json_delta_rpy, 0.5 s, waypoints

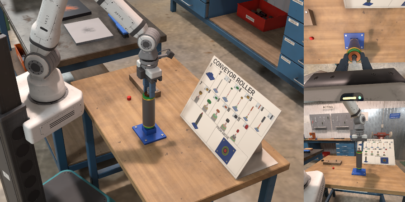R 254 -389 1008, 0 0 -100, -32 -95 0, 34. Camera -757 -1294 1943, 61 54 -59, 66 -75 0

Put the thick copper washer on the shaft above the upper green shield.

{"arm": {"position": {"x": 0.2, "y": -0.1, "z": -0.6}, "grip": 0.49}}
